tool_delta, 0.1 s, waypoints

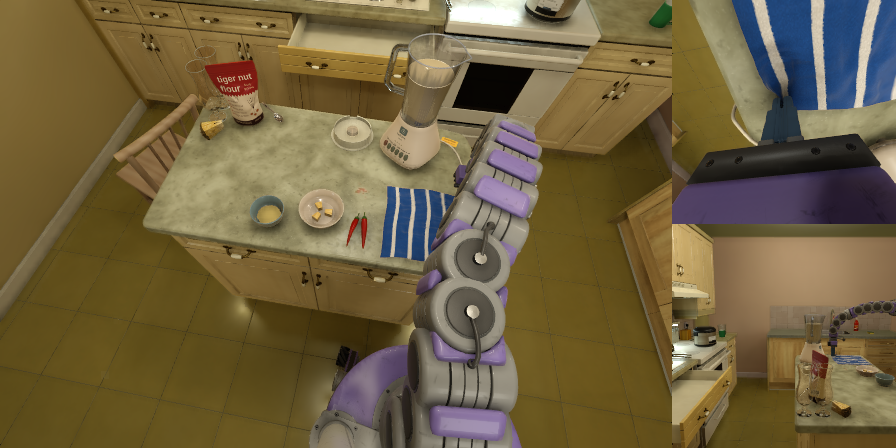R 401 820 558, -3 100 0, -99 -3 14, 2. Base. Camera 1784, 0 87 49, 100 0 0

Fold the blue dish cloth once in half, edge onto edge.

R507523433500500500498 B500500500
